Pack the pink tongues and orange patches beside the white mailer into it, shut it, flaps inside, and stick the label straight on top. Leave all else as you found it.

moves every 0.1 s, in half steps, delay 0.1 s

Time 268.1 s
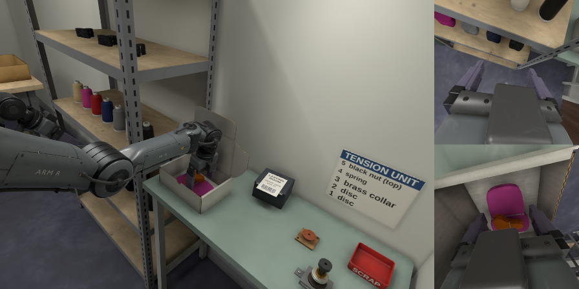C531 R495651424494600505432500427094e444586350 L369625443535578552584499445094e286614358

R549500455492500491500
R536500465
R529500462498498499500
R528500450
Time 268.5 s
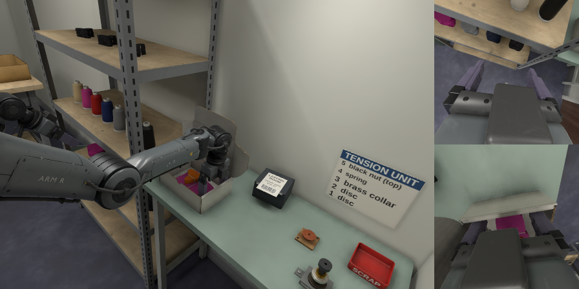C531 R505651414500600500432500427094e448589345 L369625443535578552584499445094e286614358

R530502442
R532500438
R532500438
R532500438
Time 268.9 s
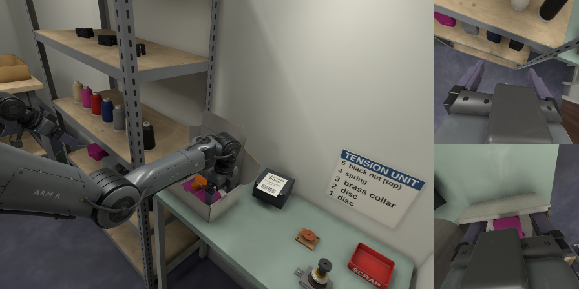C531 R511651403500600500432500426094e448593339 L369625443535578552584499445094e286614358

R531500440
R528500443500498500500
R518500465
R506502487
